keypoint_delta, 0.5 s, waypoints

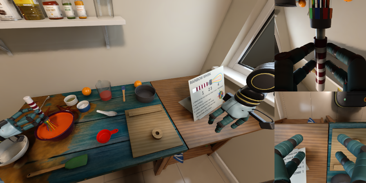R 346 368 233, 0 100 0, -97 0 -23, 59, tips 19 -38 131, 19 38 131, -19 37 131, -19 -38 131. L -505 416 327, 52 0 85, -85 0 52, 15, tips 18 16 131, 19 -16 131, -19 -15 130, -19 16 130. Base. Camera 1389, 0 64 76, 100 0 0

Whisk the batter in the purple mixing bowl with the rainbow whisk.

R502501501504500501495500499t500500500i500500500m500500500r500500500 L537499546514500492488500508t500482493i500524489m500534477r500468480 B500500500
